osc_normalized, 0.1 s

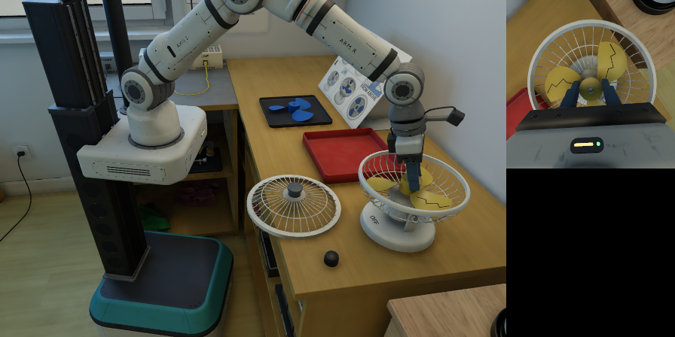R 747 -202 152, 32 -10 -94, -28 -96 0, 43. Base. Camera 464 -886 630, -10 81 -58, 99 13 2

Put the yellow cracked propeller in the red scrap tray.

[0.002, 0.000, 0.067, 0.000, 0.000, 0.000, 0.36, 0.000, 0.000, 0.000]
